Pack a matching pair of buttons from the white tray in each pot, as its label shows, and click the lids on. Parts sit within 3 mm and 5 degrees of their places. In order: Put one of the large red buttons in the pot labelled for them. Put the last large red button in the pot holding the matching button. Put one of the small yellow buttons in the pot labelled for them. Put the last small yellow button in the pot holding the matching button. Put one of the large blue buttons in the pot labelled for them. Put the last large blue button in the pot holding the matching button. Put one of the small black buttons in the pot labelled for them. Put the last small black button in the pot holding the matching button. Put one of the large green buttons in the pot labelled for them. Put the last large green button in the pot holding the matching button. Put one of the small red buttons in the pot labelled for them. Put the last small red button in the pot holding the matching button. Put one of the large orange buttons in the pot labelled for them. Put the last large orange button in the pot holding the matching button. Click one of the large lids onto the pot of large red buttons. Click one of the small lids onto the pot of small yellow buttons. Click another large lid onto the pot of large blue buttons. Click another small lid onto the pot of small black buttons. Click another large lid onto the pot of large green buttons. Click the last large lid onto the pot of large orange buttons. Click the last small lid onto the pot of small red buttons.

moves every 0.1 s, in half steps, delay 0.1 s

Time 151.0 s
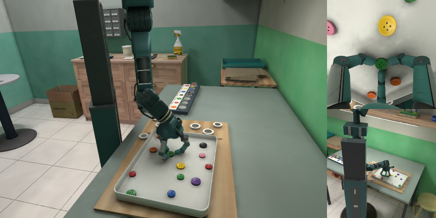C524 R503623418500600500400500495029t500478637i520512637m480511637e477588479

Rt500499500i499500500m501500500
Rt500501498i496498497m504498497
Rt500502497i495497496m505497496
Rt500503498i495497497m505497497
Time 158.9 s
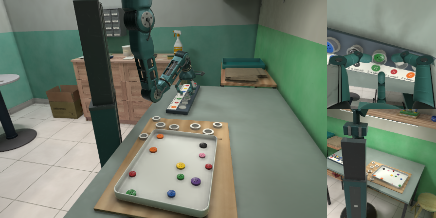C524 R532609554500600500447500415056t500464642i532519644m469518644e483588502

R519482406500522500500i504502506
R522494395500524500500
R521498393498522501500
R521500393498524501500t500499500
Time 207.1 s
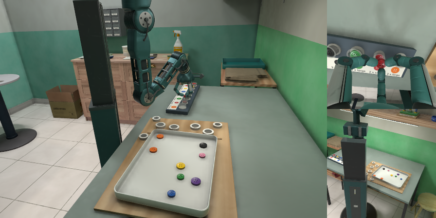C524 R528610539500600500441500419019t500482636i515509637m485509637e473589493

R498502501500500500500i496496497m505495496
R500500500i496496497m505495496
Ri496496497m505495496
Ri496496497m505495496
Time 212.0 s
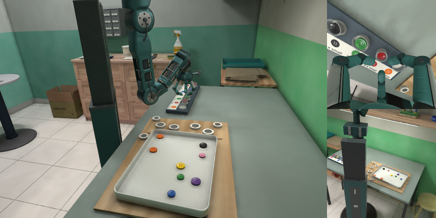C524 R527607541500600500479500402033t500475636i522513637m479512636e478589496

B499500492
B498500485
B497500478
R499500498 B496500472
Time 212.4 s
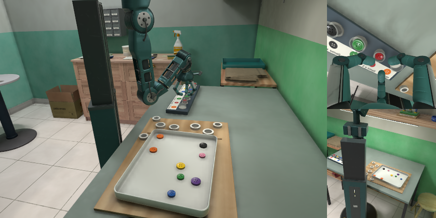C524 R528607538500600500476500403033t500475636i522513637m479512636e477589495

B495500467
B494500462
B493500457
B492500451
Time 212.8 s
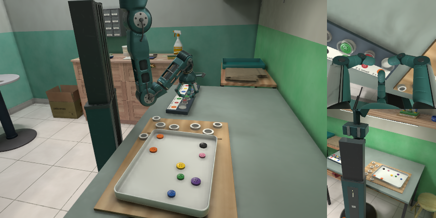C524 R531607528500600500464500407033t500475636i522513637m479512636e475589492

B491500446
R499500498 B491500441
B491501437
B490501433
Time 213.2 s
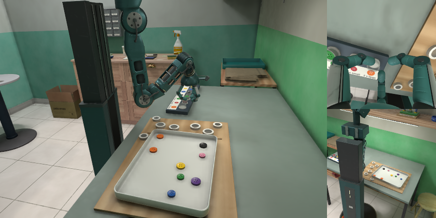C524 R532607516500600500451500413033t500475636i522513637m479512636e472589489

B489501430
B488501427
B488501424
B488501422
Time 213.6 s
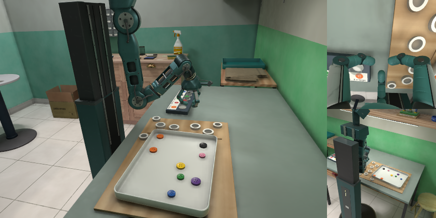C524 R531607498500600500433500426033t500475636i522513637m479512636e467589485

B488501419
B487501417
B487501416
B487501415
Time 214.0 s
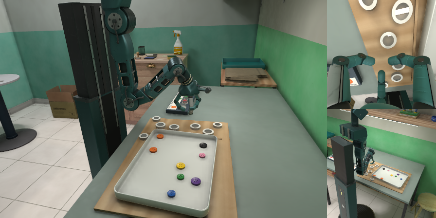C524 R525607476500600500415500447033t500475636i522513637m479512636e458589481

B487501414
B487501415
B487501416
B487501416
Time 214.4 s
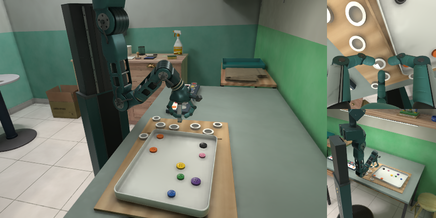C524 R513607458500600500404500471033t500475636i522513637m479512636e450589480

B487501417
B488501419
B488501422
B488501425
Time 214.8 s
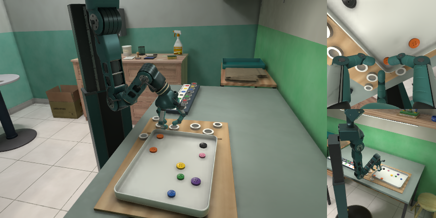C524 R500607446501600500400501492033t500475636i522513637m479512636e444589480

B489501428
B490501431
B490501435
B490501439
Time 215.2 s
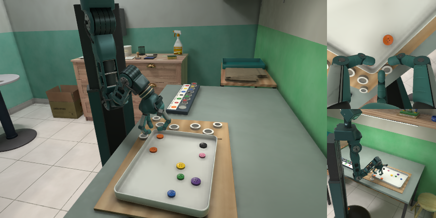C524 R483607436501600500401501516033t500475636i522513637m479512636e436589483

B491501443
B492501448
B493501454
B494501459
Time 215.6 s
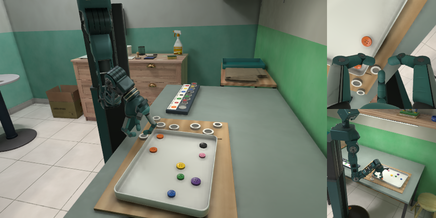C524 R471607432501600500405501530033t500475636i522513637m479512636e433589485

B494501464
B495501469
B496501475
B498501481
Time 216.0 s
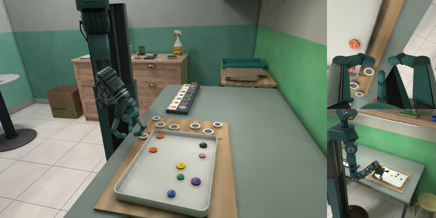C524 R463607430500600500408501540033t500475636i522513637m479512636e430589488

R502500499 B498501487
B499501493
hold
hold
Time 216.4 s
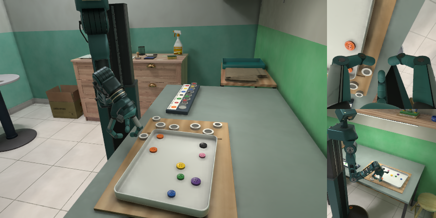C524 R461607430500600500410500543033t500475636i522513637m479512636e429589488

B500500500
R501500497
B498500499
R501500495 B496500498
R500500493 B495500498
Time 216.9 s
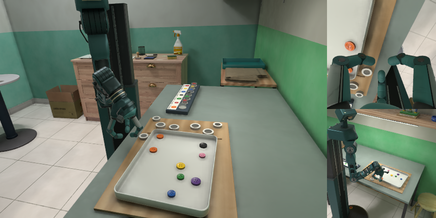C524 R461608430500600500410500543033t500475636i522513637m479512636e429589488

R501498490 B495500498
R503498486500498500500 B494500497
R504500484 B492500496
R504502484 B490500496
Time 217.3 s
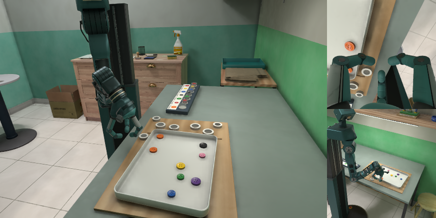C524 R460607429500600500410500543033t500475636i522513637m479512636e429589488

R504500483500498500500 B490500496
R506498482 B489500496
R505500478500498500500 B488500495
R506500475 B487500494
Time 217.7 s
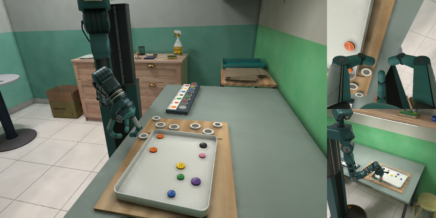C524 R460607430500600500410500544033t500475636i522513637m479512636e430588489

R506500475500498500500 B486500493
R504500473 B486500493
R507500474497496499500 B485500493
R508498473 B484500493
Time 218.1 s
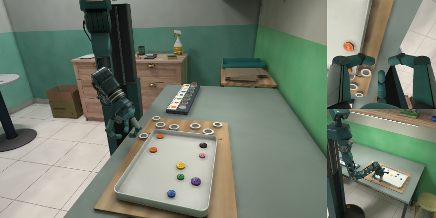C524 R460607429500600500410500544033t500475636i522513637m479512636e431587490

R507500471500496500500 B484500492
R507500471 B484500492
R508500470500498500500 B483500491
R508498470500496500500 B483500491
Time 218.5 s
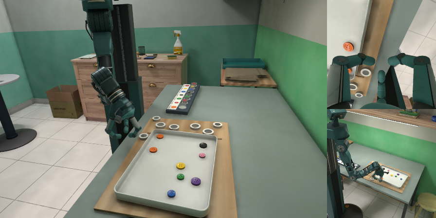C524 R459608429500600500410500544033t500475636i522513637m479512636e432586491

R508498470 B483500492
R508500470500496500500 B483500492
R510500470 B483500491
R509500471499498498500 B484500491
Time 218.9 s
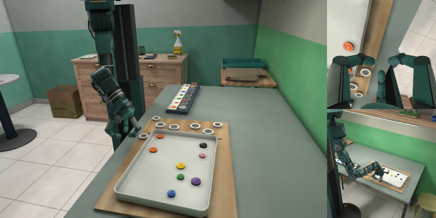C524 R459607429500600501410500544033t500475636i522513637m479512636e433584492

R509500471497496500500 B484500492
R508500471 B484500492
R509500473500496500500 B484500492
R508500474 B485500492
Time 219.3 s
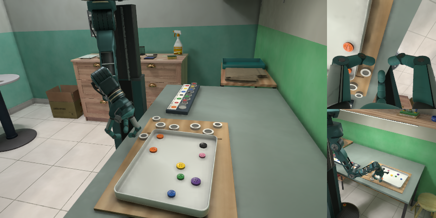C524 R459607429500600500410500544033t500475636i522513637m479512636e433582494

R509500475500498500500 B486500492
R508500478500498500500 B487500493
R508500478500496500500 B488500493
R509500480 B489500494
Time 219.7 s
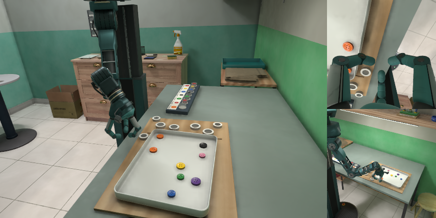C524 R459608429500600500410500544033t500475636i522513637m479512636e434580495

R508500481500498500500 B489500494
R507500484500498500500 B490500495
R506498485499498498500 B491500495
R505500488499498498500 B493500496
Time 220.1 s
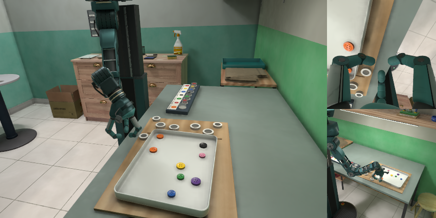C524 R460607429500600500410500544033t500475636i522513637m479512636e435578496

R504500489500498500500 B494500496
R505500490 B495500497
R505500493500498500500 B496500498
R505500496
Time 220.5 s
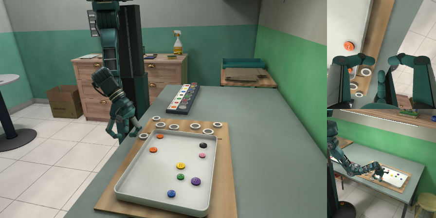C524 R460607430501600500410500544033t500475636i522513637m479512636e435577497

R504500499
hold
hold
hold
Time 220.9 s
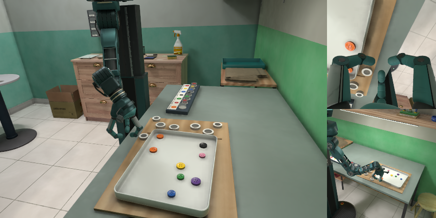C524 R461607429501600500410501543033t500475636i522513637m479512636e436577497

R501500502
hold
hold
hold
E502500
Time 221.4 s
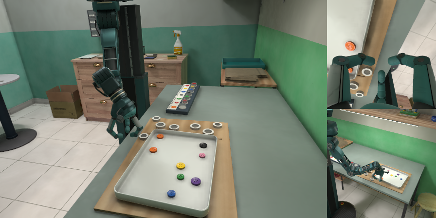C524 R461607430501600500410501543033t500475636i522513637m479512636e436577497

E517500
E542500
E573500
E603500
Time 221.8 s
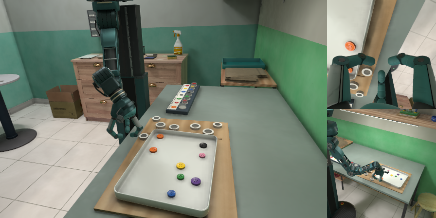C524 R461607430501600500410501543033t500475636i522513637m479512636e436577497

E628500
E647500
E658500
E661500
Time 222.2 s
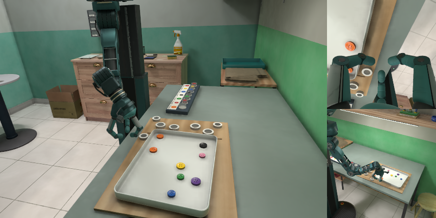C524 R461607430501600500410501543033t500475636i522513637m479512636e436577497

E655500
E640500
E618500
E589500
